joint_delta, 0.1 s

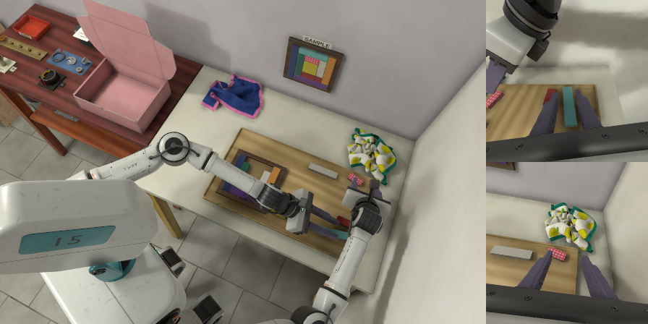R joints 76 34 -64 56 -104 49 -8, 778 -247 75, 69 30 -66, 40 -91 0, 62. L joints 92 -9 -109 61 -108 20 35, 597 -271 58, 46 -70 -54, -83 -55 0, 36. Torso joints 244. Base. Camera 162 -316 1131, 32 34 -89, 74 -68 0

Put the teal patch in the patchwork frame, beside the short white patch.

R500500500500500500500500 L499498500497498497497500 B500500500
